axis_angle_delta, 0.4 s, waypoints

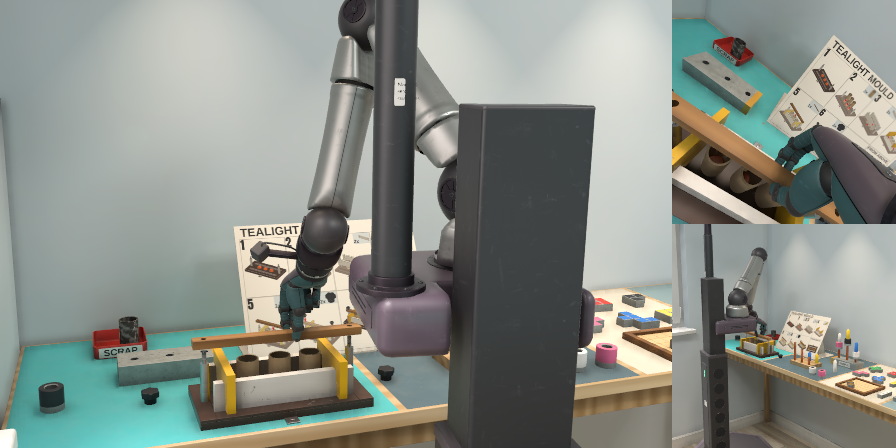R 315 248 131, 0 3 -100, 98 19 0, 18, tips 15 29 124, 23 62 126, 6 62 125, -10 42 56, -22 42 51. Base. Camera -937 355 565, 97 -14 -19, -14 -99 1

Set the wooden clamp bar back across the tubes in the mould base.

position: 0.1 0.0 -1.1; rotation: 0.59 -0.37 0.72 0.3; gripper: 0.4; thumb: 0.2 2.3 -0.8; index: -0.2 -1.2 -0.4; middle: -0.1 -1.1 -0.4; ring: 0.0 0.0 0.0; little: 0.0 0.0 0.0
base: 0.0 0.0 0.0
